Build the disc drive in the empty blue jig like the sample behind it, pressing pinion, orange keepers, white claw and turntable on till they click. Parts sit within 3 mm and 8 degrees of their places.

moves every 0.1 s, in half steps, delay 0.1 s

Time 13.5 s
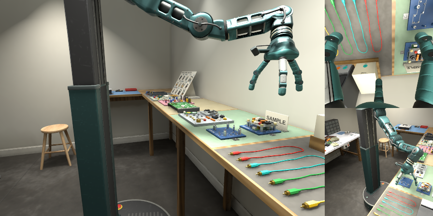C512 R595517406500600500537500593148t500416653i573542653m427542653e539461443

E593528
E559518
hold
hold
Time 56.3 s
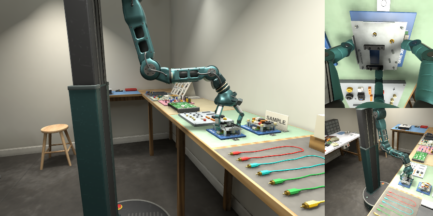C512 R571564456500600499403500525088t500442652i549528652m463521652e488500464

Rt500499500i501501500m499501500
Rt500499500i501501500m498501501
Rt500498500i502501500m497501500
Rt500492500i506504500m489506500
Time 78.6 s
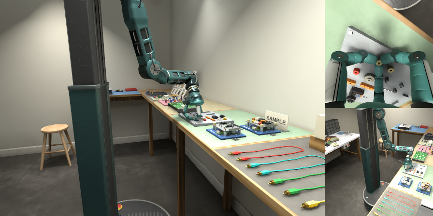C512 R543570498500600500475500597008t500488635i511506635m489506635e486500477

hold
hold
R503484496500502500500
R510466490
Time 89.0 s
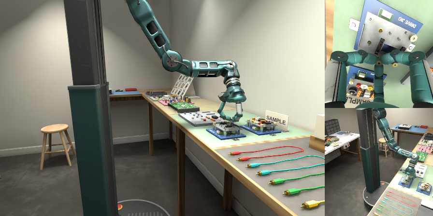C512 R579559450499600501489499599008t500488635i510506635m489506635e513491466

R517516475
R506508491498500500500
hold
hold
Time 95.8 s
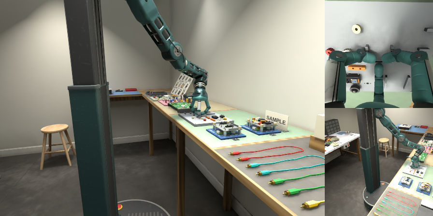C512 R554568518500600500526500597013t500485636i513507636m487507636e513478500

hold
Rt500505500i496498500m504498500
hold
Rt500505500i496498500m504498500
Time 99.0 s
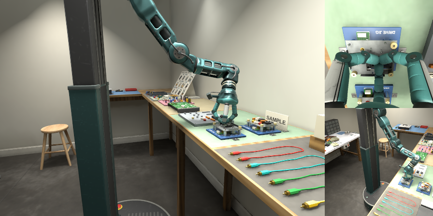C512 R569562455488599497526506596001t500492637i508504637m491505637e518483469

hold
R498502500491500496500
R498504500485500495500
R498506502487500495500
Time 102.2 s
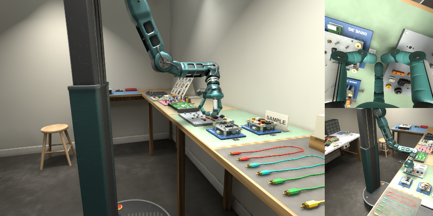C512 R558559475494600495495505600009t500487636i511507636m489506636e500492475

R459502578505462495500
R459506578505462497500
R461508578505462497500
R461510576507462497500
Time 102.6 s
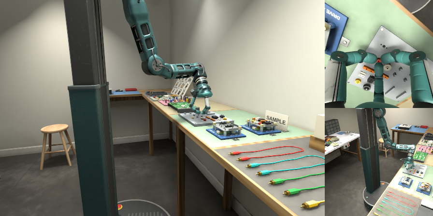C512 R550559490498600496467503594009t500487636i511507636m489506636e489496476

R462514574507462497500
R469520559504470499500
R480524541502480498500
R490518521502490498500
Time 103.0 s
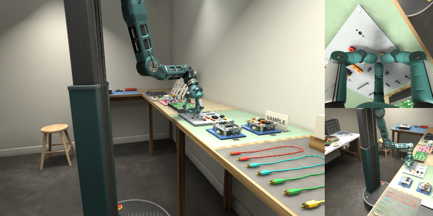C512 R543562504500600499446501584009t500487636i511507636m489506636e484497477

R497508507502496500500
R500500500
hold
Rt500498500i502501500m498501500
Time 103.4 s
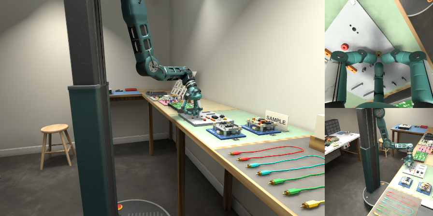C512 R543564506501600500444501583009t500487636i511507636m489506636e483497478

R500508498t500496500i503502500m496502500
R500516498
R500520498
R500520500
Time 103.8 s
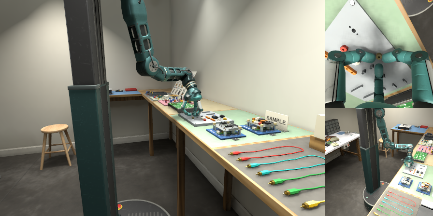C512 R543566506500600500444500583016t500483636i514508636m486508636e483497478

R500520500
R500520500
R500514500
hold
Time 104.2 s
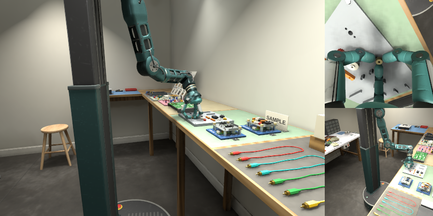C512 R543570506501600500444500583017t500483636i514508636m485509636e484496478

hold
Rt500505500i497498500m503498500
Ri496498500m504498500
Rt500505500
Rt500504500i496498500m504498500
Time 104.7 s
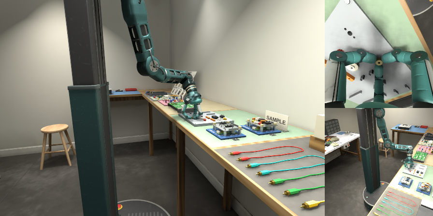C512 R543570506501600500444500583012t500487636i512507636m487507636e484496478

Rt500501499i498499498m502499498
Rt500503497i495497496m505497496
Rt500505495i492495493m508495493
Rt500505496
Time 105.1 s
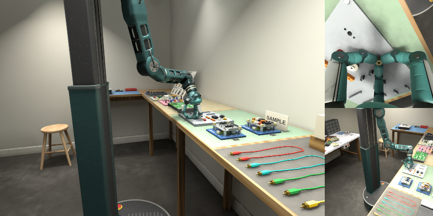C512 R543570506501600500444500583009t500488636i511506635m489507636e484496478

Ri493496495m507496495
Rm506496496
hold
hold
R503482494
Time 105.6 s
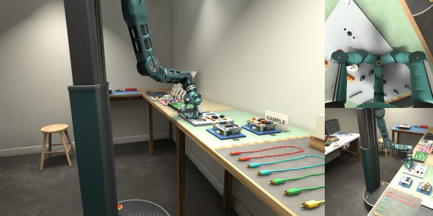C512 R543570506501600500444500583008t500488635i511506635m489506635e484496478

R505466485
R514458456502506502500
R523460429502510502500
R534466407500512500500
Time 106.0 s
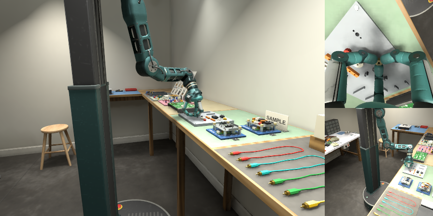C512 R544565502500600500445500583008t500488635i511506635m489506635e483497476

R536474397498512500500
R538482395498514500500
R536488395498514500500
R538492395498514498500
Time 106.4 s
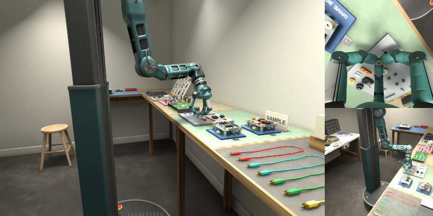C512 R551559482500600501452499588008t500488635i511506635m489506635e482498471

R536496393498514500500
R538500393498514500500
R538502393498514500500
R536506397500514500500
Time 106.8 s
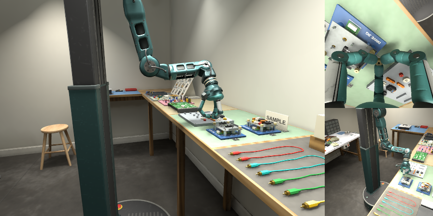C512 R558558460500600501461499592008t500488635i511506635m489506635e487497468

R534510407500514500500
R525516429498510498500
R516520458
R505514483498502500500
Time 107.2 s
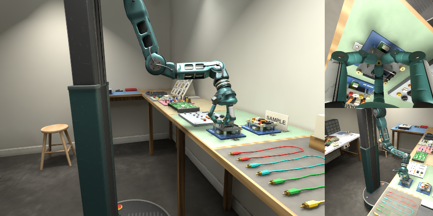C512 R565560441500600501470499595008t500488635i511506635m489506635e495495463

hold
R500500500
hold
hold
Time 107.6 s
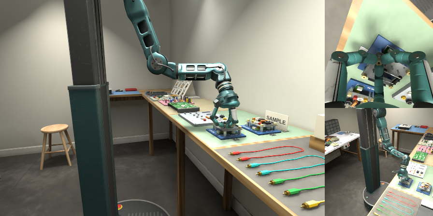C512 R566562439500600500471500596008t500488635i511506635m489506635e496494463

R500504502
R500506502
R500508502498500500500
R500508502
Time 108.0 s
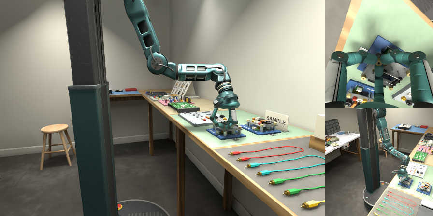C512 R566563439500600500471500596008t500488635i511506635m489506635e496494463

R500508502
R500508500
R500510500
R500514500
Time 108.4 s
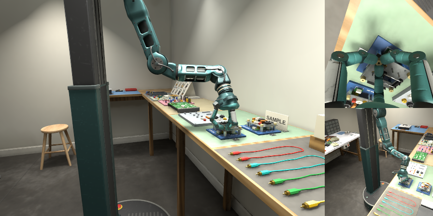C512 R566565439500600500471500596008t500488635i511506635m489506635e496494463

hold
R500504500
hold
hold
Rt500502499i497498498m503498499
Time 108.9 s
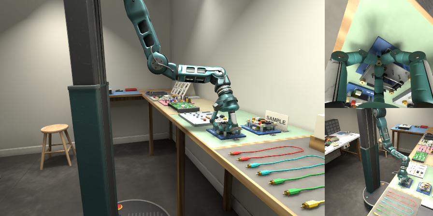C512 R566566439500600499471501596007t500488635i511506635m489506635e497494463

Rt500499500i499500500m501500500
Ri501500500m499500500
Rt500498500i501501500m498501500
Rt500498500i502501500m498501500
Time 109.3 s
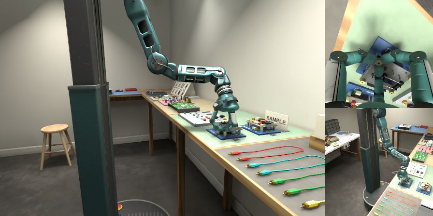C512 R566566439500600499471501596010t500487635i511507635m489507635e497494463

Rt500497500i503501500m497502500
hold
Ri503502501m497502501
R500494500
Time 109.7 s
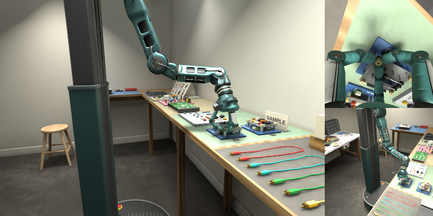C512 R566566439500600500471500596014t500484635i513508634m487508634e497494463

R500482500
R500468512500498500500t500499500
R496456534500496500500t500499501m500500501
R491454559500494500500t500498501i500500501m500500501
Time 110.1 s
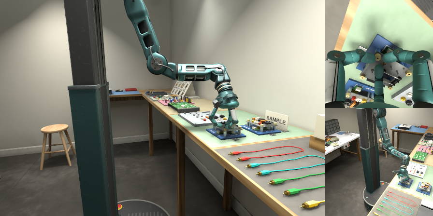C512 R566562441500600500470501595018t500483635i515509635m485509635e496495463

R487460581500490500500
R484474597500488500500t500499501i500500501m499500501
R483484603502488500500
R483494603502488500500
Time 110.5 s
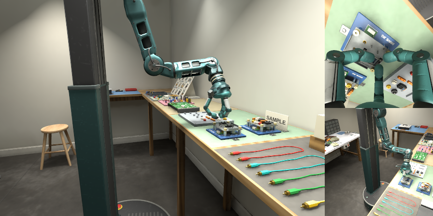C512 R563554458501600499464501593019t500482636i515509636m485509636e491496467

R485500603502488500500
R485508603502488502500
R485516603502490502500
R484526595500490500500
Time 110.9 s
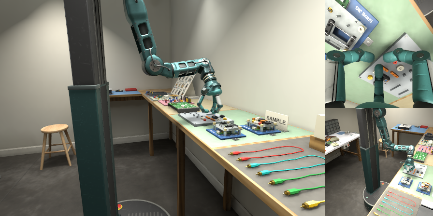C512 R559555479500600499456501590020t500482637i515509637m484509636e489496472

R487536581500490500500
R491540557
R496534530502496500500
R496522509
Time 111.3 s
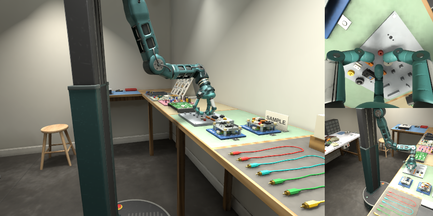C512 R557562494500600499451501587020t500482637i515509637m484509636e491495477

R500510502
hold
hold
hold
R498514498t500502499i498499499m502499499
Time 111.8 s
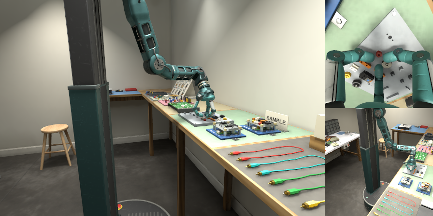C512 R557564494500600500450501587020t500482637i515509637m484509636e491495478

R498528498t500504498i495497497m505497497
R498532498502500500500t500501500i499500500m501500500
R500524500
R500514500
